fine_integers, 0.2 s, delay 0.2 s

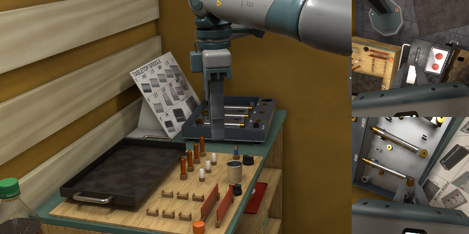R 458 -794 947, 0 0 -100, 100 -3 0, 26. L 542 328 1199, 0 0 -100, 0 100 0, 28. Base. Camera 629 1234 1528, -1 -95 -31, -100 3 -6
45795,-79433,94698,-22530,-21871,66,2588,54222,32750,119923,-3,31414,78,2757,0,0,0

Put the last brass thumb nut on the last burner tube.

45818,-79418,93707,-22527,-21875,61,40,54211,32759,119927,-4,31414,79,2757,-2,-3,-3
